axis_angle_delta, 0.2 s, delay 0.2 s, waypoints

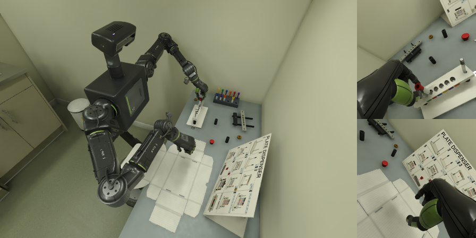R 414 -104 172, 0 0 -100, 94 33 0, 28, tips 15 17 124, 15 76 125, 6 43 74, -10 40 66, -21 39 59. L 383 355 151, 2 -2 -100, -100 2 -2, 2, tips 15 -33 124, 16 -57 125, 7 -45 62, -10 -42 56, -22 -42 51. Base. Camera 525 -574 897, -22 66 -72, 95 32 1

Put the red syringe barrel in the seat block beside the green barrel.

right position: 0.0 0.0 0.0; gripper: 2.8; thumb: 0.0 -0.1 0.0; index: 0.1 0.0 0.0; middle: 0.0 0.0 -0.1; ring: 0.0 0.1 -0.1; little: 0.1 0.0 -0.2
left position: 0.0 0.0 -1.6; rotation: -0.85 -0.52 0.00 0.4; gripper: 0.0; thumb: 0.0 -0.9 -0.3; index: 0.2 0.6 -0.2; middle: 0.0 0.0 0.0; ring: 0.0 0.1 0.1; little: 0.1 0.1 0.0
base: 0.0 0.0 0.0
